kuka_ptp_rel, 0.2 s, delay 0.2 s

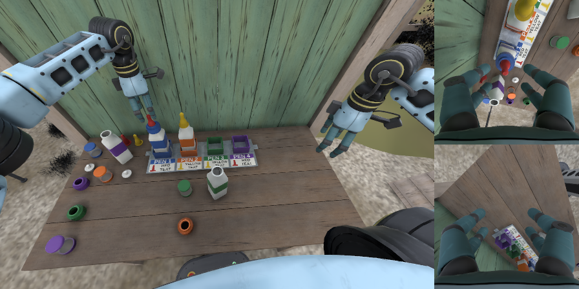R joints -33 78 48 123 -90 107 69, 345 -411 240, 0 1 -100, -73 68 0, 67, tips 19 -42 131, 19 42 131, -19 42 131, -19 -42 131. L joints 96 15 -88 54 -87 96 -132, 597 111 251, 0 0 -100, -99 -16 0, 52, tips 19 35 130, 19 -34 131, -19 -34 131, -19 34 131. Torso joints 702. Base. Camera 127 -20 615, 60 -14 -79, -24 -97 0

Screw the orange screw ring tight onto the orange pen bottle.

R: PTP_REL {A1 0.03, A2 -0.01, A3 0.04, A4 -0.06, A5 0.03, A6 0.06, A7 -0.06}
R: GRIP(68.1)
L: PTP_REL {A1 0.08, A2 5.98, A3 -1.75, A4 15.16, A5 1.56, A6 -2.39, A7 22.78}
L: GRIP(52.7)
